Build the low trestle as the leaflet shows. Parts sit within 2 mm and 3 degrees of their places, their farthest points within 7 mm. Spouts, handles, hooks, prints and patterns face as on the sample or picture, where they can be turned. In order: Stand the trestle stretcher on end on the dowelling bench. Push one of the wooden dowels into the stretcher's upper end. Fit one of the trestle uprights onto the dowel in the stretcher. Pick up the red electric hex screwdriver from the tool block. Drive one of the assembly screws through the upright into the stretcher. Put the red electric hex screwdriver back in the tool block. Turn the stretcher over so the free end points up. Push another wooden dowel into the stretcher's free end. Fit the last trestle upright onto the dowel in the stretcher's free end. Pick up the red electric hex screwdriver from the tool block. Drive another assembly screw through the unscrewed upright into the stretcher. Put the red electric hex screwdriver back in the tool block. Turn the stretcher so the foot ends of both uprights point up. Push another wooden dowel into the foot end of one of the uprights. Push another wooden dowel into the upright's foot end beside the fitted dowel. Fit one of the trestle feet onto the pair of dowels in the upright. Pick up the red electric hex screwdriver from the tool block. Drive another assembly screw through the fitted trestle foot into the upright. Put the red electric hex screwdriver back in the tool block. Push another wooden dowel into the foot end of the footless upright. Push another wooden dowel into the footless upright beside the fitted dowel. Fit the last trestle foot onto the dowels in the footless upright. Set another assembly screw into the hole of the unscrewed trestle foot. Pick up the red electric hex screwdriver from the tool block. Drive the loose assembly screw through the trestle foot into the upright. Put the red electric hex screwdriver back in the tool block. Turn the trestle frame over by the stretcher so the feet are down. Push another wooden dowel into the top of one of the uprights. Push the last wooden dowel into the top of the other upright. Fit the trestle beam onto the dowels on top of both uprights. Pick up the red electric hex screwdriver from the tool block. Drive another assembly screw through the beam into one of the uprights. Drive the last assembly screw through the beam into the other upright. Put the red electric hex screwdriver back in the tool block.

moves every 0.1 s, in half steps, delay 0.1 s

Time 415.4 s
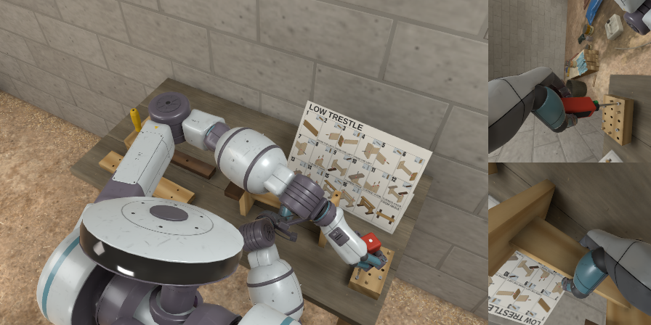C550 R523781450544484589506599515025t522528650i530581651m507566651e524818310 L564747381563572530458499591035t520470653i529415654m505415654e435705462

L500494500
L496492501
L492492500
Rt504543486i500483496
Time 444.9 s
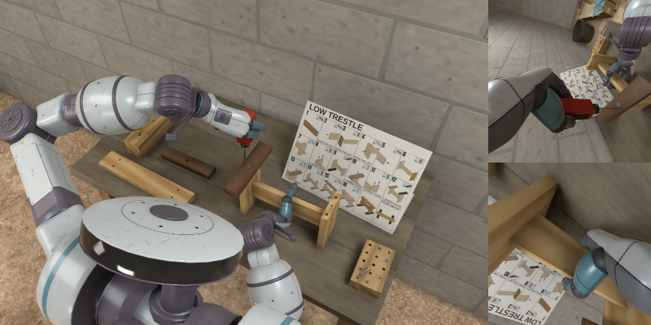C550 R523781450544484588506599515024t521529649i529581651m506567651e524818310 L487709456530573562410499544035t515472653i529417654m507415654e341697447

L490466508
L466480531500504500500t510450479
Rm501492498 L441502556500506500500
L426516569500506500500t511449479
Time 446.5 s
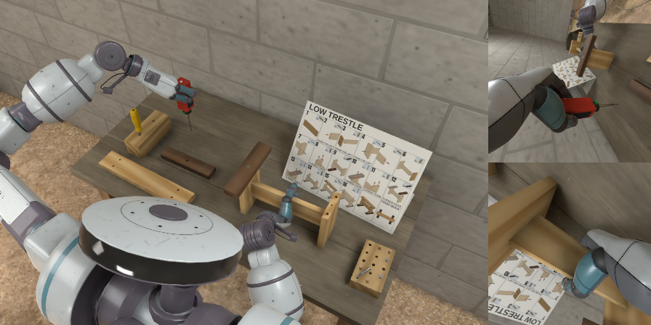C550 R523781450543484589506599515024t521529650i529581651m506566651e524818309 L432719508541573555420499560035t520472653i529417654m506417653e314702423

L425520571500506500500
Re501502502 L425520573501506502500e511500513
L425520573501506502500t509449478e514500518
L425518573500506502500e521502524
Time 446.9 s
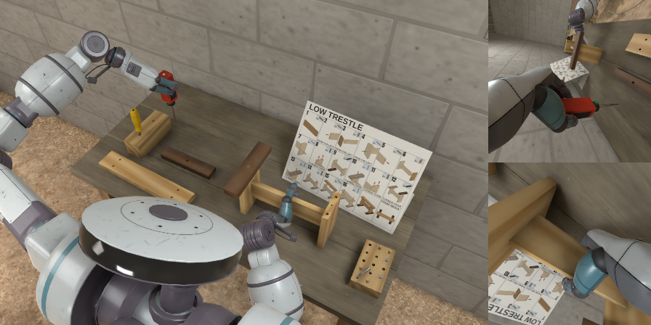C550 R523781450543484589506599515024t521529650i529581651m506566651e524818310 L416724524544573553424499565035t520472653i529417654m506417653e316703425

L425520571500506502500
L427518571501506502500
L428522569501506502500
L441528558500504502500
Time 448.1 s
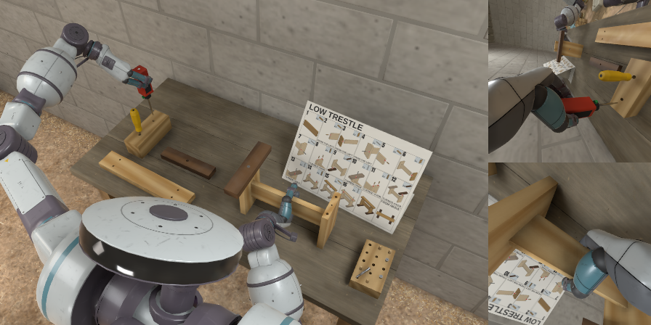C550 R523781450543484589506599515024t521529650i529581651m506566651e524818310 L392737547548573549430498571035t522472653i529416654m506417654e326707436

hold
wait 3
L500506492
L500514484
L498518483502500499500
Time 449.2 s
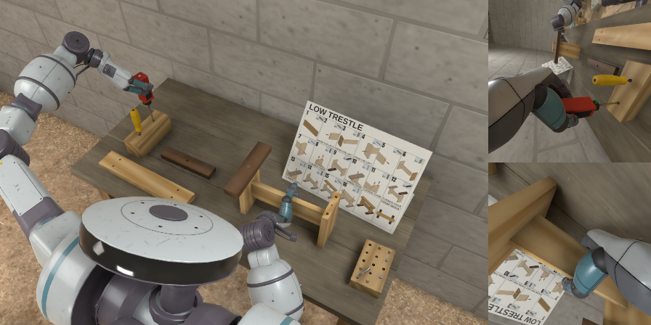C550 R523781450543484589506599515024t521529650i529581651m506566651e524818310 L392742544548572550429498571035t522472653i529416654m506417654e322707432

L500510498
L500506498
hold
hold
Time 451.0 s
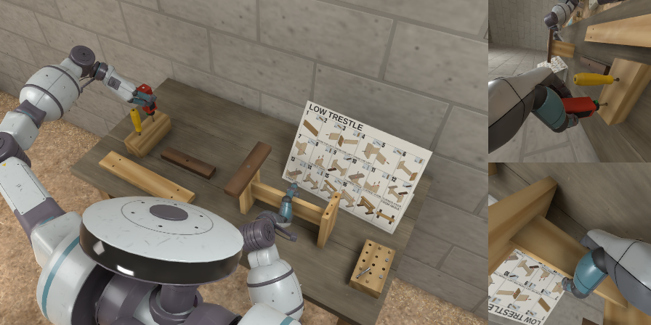C550 R523781450543484589506599515024t521529650i529581651m506566651e524818310 L392756544548572550429498571035t522472653i529416654m506417654e322710432

L500514498t504460487i500525492m500511496
L500508500t501486497i500509498m500504499
Lt500501500i500499500m500499500
hold
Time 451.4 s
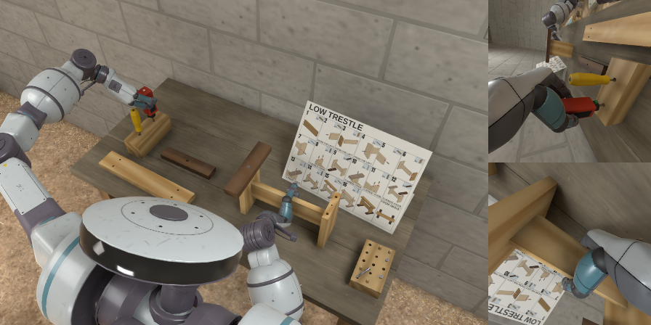C550 R523781450543483589506599515024t521529650i529581651m506566651e524818310 L392758544548572550429498571038t522474653i529415654m506416654e322710432

Lm500499500
Lt500500499i500499500m500499500
Lt500502500i500498500m500497500
Lt500505500i500493500m500493500
Lt500507500i500490500m500491500
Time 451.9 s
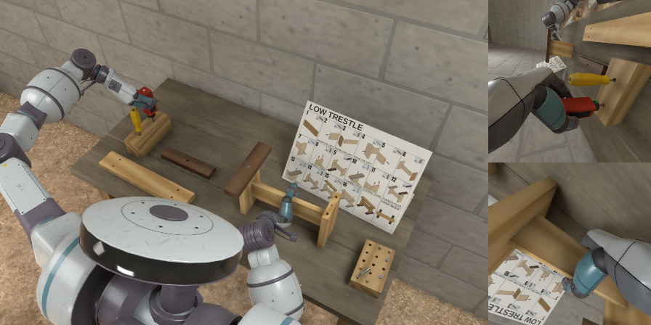C550 R523781450543483589506599515024t521529650i529581651m506566651e524818310 L392758544548572550429498571045t522477653i529411655m506412654e322710432

Lt500505500m500492500
Lt500502500
Li501500500
Lt500499500
hold
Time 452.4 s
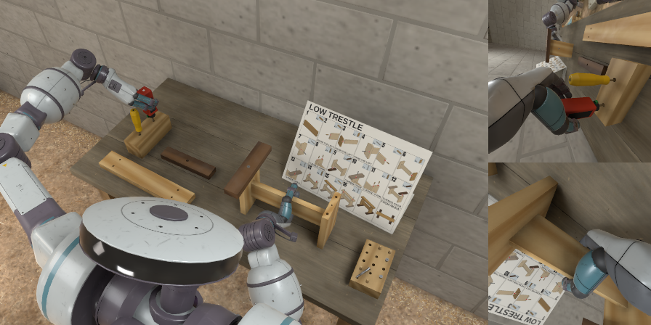C550 R523781450543483589507599515024t521529650i529581651m506566651e524818310 L391758544548572550429498571056t522481653i530404655m506404654e322710432

hold
L495488495
L488474489
L482458481
L479448476
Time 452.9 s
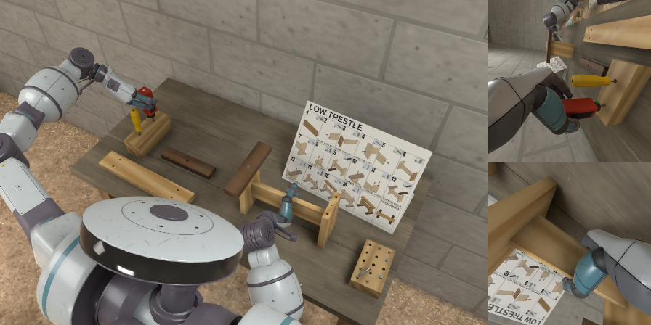C550 R523781450543483589506599515024t521529650i529581651m506566651e524818310 L390754542548572550429498571056t522480653i530404655m506404654e320709429

L475444474
L477446476
L482458481
L488472489
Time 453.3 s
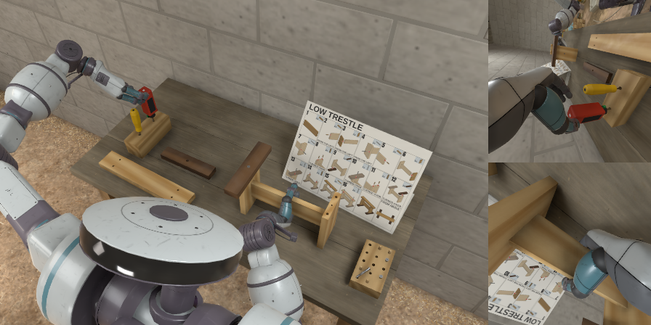C550 R523781450543483589507599515024t521529650i529581651m506566651e524818310 L385742536548572550429498571056t522480653i530404655m506404654e315706425

L493486494
hold
hold
hold
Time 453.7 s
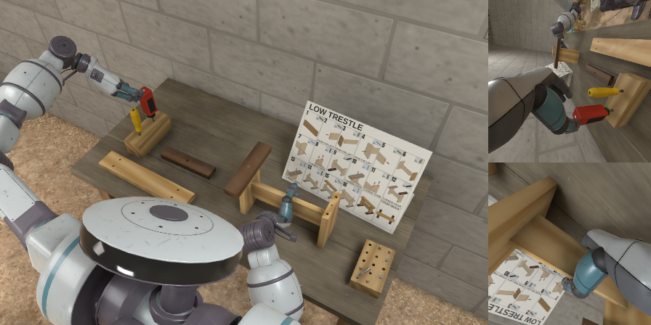C550 R523781450543483589507599515024t521529650i529581651m506566651e524818310 L384740535548572550429498571056t522480653i530404655m506404654e315705424

Lt499501500i499498500m500501500
Lt500508502i498490502m500511496
Lt500520501i495478501m500531476
Lt500527499i493476499m502538452
Lt500524497i494479496m502525453
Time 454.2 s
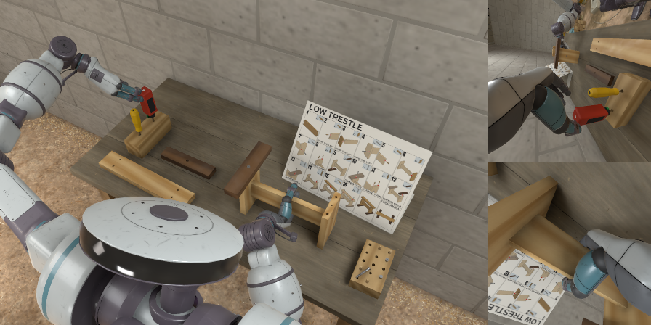C550 R523781450543483589507599515024t521529650i529581651m506566651e524818310 L384740535548572550429498571069t521499654i525383656m507436628e315705424

Lm502510470
Lm500501486
Lm500501493
Lm500500495
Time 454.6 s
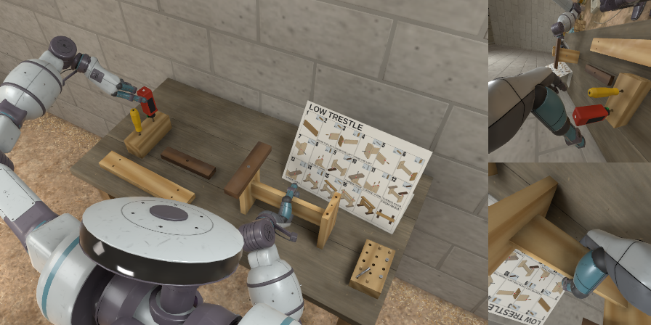C550 R523781450543483589507599515024t521529650i529581651m506566651e524818310 L384740535548572550429498571085t521513652i522371653m508445595e315705424

hold
hold
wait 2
L520490503500498502500t500492502i499510502
L540480505498496501500t500488502i499513502
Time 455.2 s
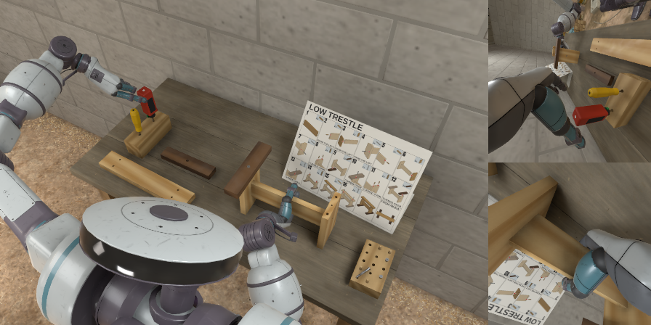C550 R523781450543483589507599515024t521529650i529581651m506566651e524818310 L384740535548573550429498571084t521513652i522371653m508445593e315705424

L566468508498494501500t500486501i500514501
L582460509496490501500t500488500i500512500e523496526
L592454510495490503500t500490499i500511500e529490532
L594450510495490503500t500491500i500510496
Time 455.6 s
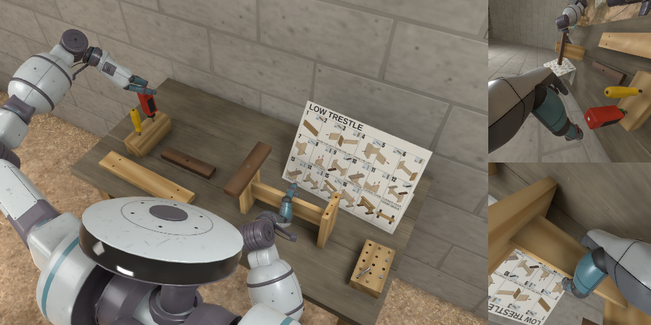C550 R523781450543483589507599515024t521529650i529581651m506566651e524818310 L399733537544575550425499567058t521496653i521390654m508445593e320705430

L599452509496490501500t500492498i501510491
L599454509496488501500t501490491i502510485
L597454507498488501500t502489483i503509485
L598454503498490501500t502491483i502509491
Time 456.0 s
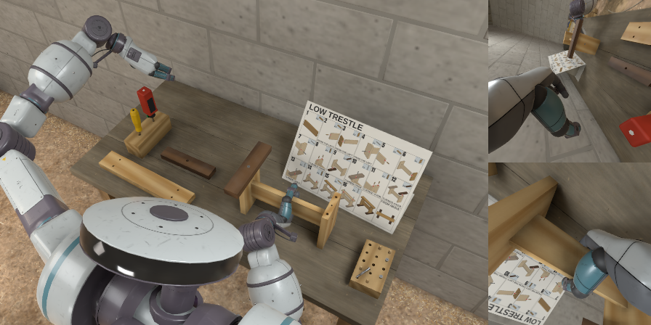C550 R523781450544483588507599515024t521529650i529581651m506566651e524818310 L423721540537577551419500559035t523481644i524407639m508445593e330704439

L600460495496490501500t501493489i501509496e545484535
L601464489496488501500t500492495i501510499e542484531
L599468481496488501500t500491499i501510500e541488528
L599476472496490501500t500492500i500505500e539490526
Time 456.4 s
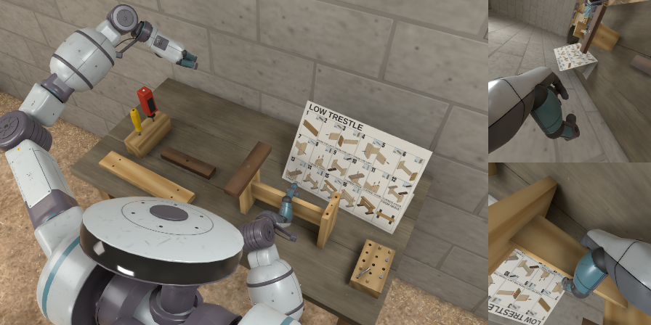C550 R523781450544483588507599515024t521529650i529581651m506566651e524818310 L442714538532580551415500553021t524473633i526417635m508445593e340701446

L599482464496490501500t501494500i501505500e532484520
L599488458496488501500t500493500i500504500
L596490451496490499500t500494500i500501500
L593494446496490499500t500501499i500503499m500500499
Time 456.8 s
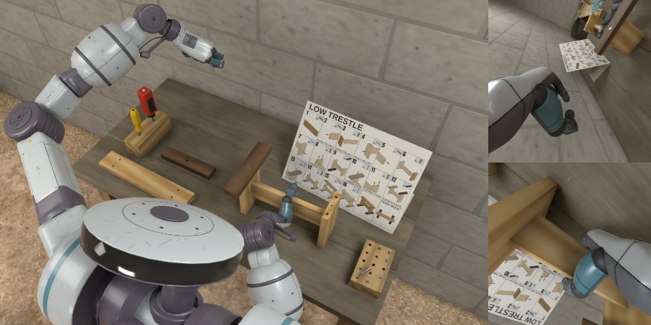C550 R523781450544484589507599515024t521529650i529581651m506566651e524819310 L463710530527582551411501545009t524464634i526423636m508445593e347698451

L590500443494490501500t500503500i500502500m500500501e531490516
L590500443494490499500t500499500m500500501e535486517
L592500444496490499500t500496500e539484518
L592500444496490501500t500495500e550488522
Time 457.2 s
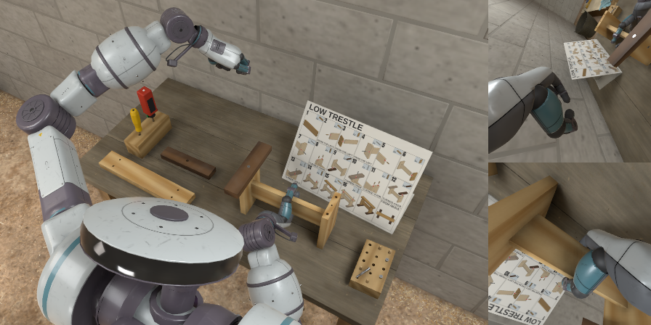C550 R523781450543483588507599515024t521529650i529581651m506566651e524818310 L483710518522584549408502538008t524463634i526425636m508445593e356695455

L592500444496490501500t500499499i500501499e551484520
L590502443494490501500t500498499i500503499m500500498e558484522
Re503496497 L590496443494490499500t500501500i500500499m500501500e559482520
L590502441496490499500t500499500i500499500m500500501e563486519
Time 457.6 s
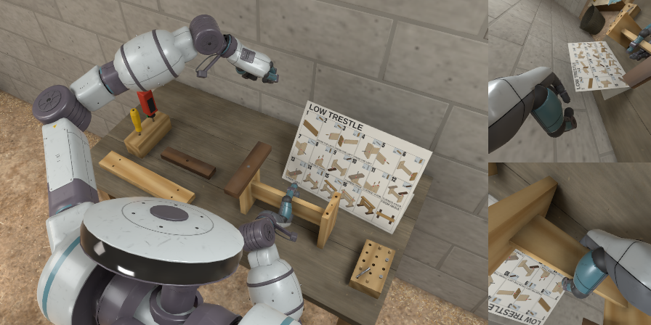C550 R523781450543483589507599515024t522528650i529581651m506566651e524819310 L503711506517586547405502530004t524460633i527426635m508445592e369692460

L592494444496490499500m500500501e568476518
L592506444494492501500e574480518
L592498444496490499500
L592498444496490499500
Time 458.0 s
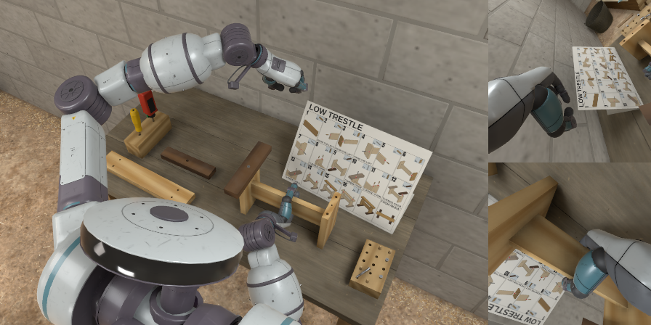C550 R523781450544484589507599515024t522529650i529581651m506566651e524818310 L523710493514588545403503523004t524459633i527425635m508446593e385687463

L592500442496490499500e582484509
L590500443494490499500e585476504
L588504441494490499500
L586512440496490499500
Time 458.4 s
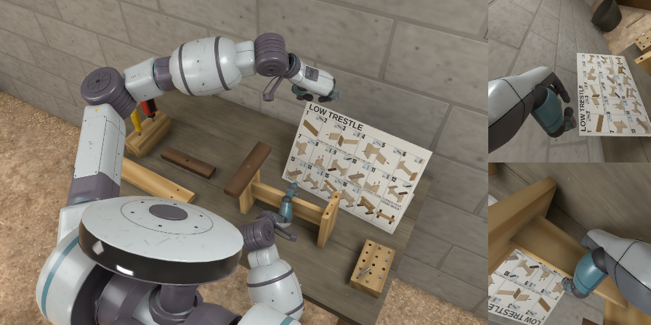C550 R523781450543483589507599515024t522528650i529581651m506566651e524818310 L543711481510590542401504514004t524459633i527425635m508446593e404683464

L583516438496490499500e585490496
L577528434494488499500e578494494
L568538430495488497500e574502493
L560546430495488497500e565508493
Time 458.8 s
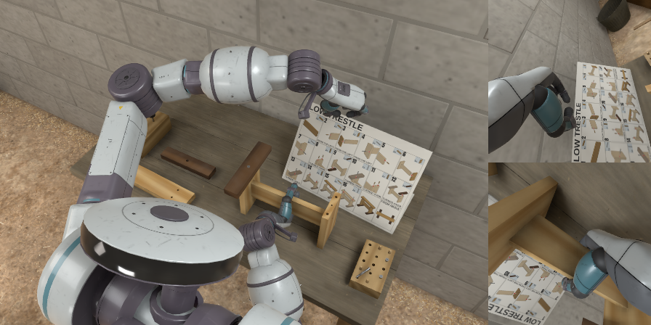C550 R523781450544483588507599515024t522529650i529581651m506566651e524819310 L562717465506592539400505504004t524459633i527425635m508446593e422681463

L550560430494490499500
L542568430496490499500
L533576432497490497500
L527574432495490497500e543530494
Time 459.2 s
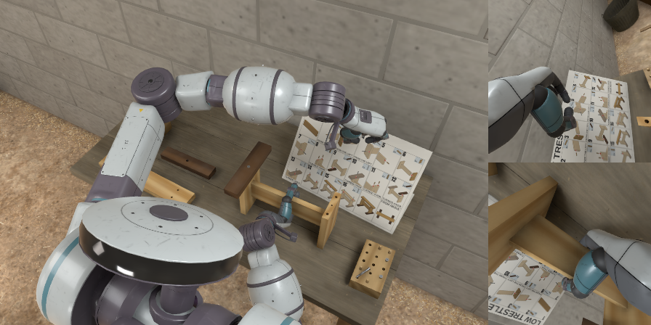C550 R523781450543483589507599515024t522529650i529581651m506566651e524818310 L571729451504593537400506496004t524459633i527425635m508446593e434687462

L523576431494490499500
L525578432496490499500
L525580432497490497500
L524578434495490497500e551544485
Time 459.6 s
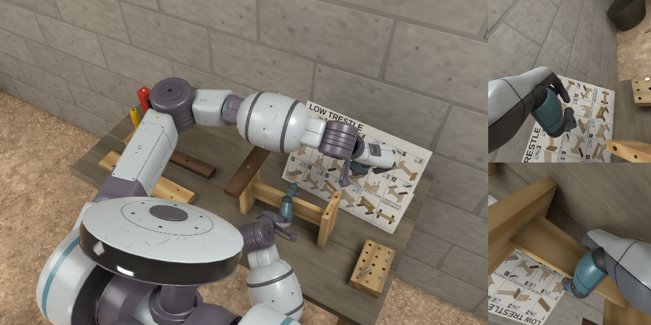C550 R523781450543483589507599515024t522529650i529581651m506566651e524818310 L577746436503594533401507488004t524459633i527425635m508446593e444696460

L524578434494490499500e554540482
L525578432494490499500e552546480
L525578432496490499500e555550476
L524578436497490497500e551552475
